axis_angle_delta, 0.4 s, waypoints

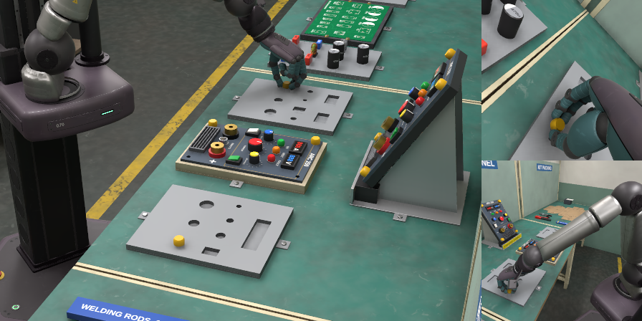R 323 496 26, 0 0 -100, 71 70 0, 13, tips 15 31 124, 24 59 125, 6 60 125, -10 41 64, -21 39 58. Base. Camera 1744 -600 870, -71 48 -51, 56 83 0

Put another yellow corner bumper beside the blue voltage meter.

position: 0.5 -0.3 2.6; rotation: -0.21 0.14 -0.97 0.5; gripper: 0.0; thumb: 0.1 1.0 -0.3; index: -0.1 -0.4 -0.1; middle: 0.0 -0.5 -0.2; ring: 0.0 0.0 -0.4; little: 0.1 0.1 -0.4
